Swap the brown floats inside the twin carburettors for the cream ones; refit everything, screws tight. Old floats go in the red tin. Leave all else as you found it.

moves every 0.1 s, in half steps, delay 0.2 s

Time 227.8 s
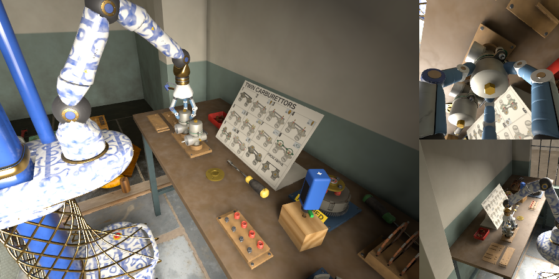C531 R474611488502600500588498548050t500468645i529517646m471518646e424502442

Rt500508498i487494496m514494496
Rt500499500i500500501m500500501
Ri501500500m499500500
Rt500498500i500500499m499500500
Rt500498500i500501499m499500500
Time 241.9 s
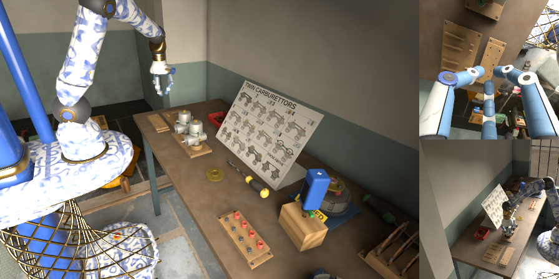C531 R446592512500600500405500468018t500483647i514508647m485508647e421500440

B499480500
B499472500
B499465500
B498459500
B497454500
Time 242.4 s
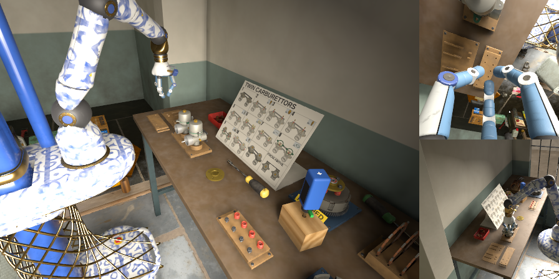C531 R452592502500600500405500468018t500483647i514508647m485508647e427500429

B497449500
B498445500
B498443500
B497443500
B497443500
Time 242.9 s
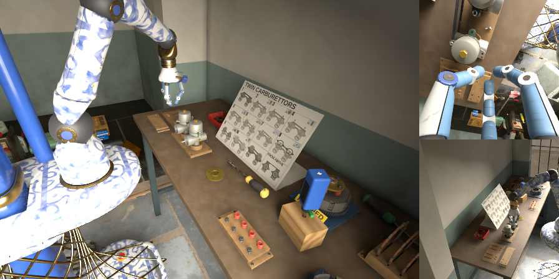C531 R465592476500600500405500468018t500483647i514508647m485508647e440500404

B497444500
B498447500
B498451500
B498455500
B498461500
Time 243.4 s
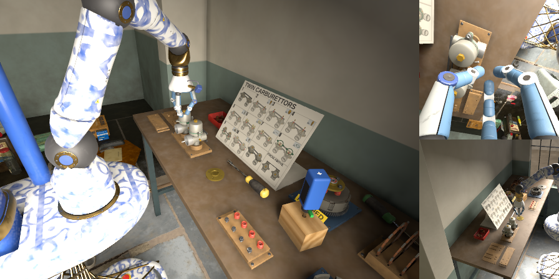C531 R479592450500600500405500468018t500483647i514508647m485508647e454500378

B498468500
B499476500
B500484500
B500492500
hold
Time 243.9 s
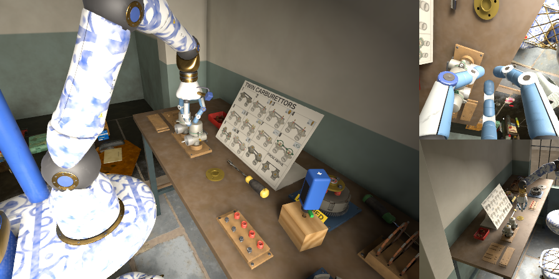C531 R487592436500600500405500468018t500483647i514508647m485508647e461500364

hold
hold
hold
hold
R498502501
R488510510
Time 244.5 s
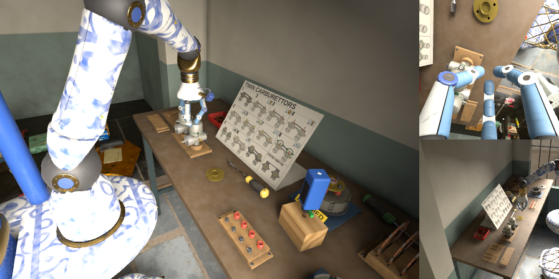C531 R487592435500600500405500468018t500483647i514508647m485508647e461500363

R475520522
R454528538
R440534552
R427538564
R421544568
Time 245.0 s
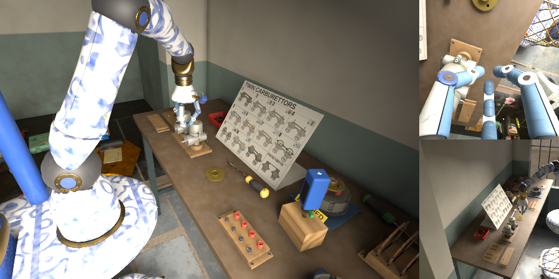C531 R477598443500600500405500468018t500483647i514508647m485508647e463503370

R428562562
R444576553505498496500
R471568537517484481500
R491548521530470460500
R503532510536464451500
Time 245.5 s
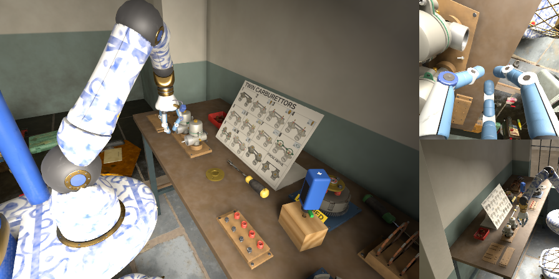C531 R461615458506600504407507464018t500483647i514508647m485508647e463510386

R507528510535464449500
R509526510531466448500
R509522510526470451500
R510518514518480466500
R515518517511490480500
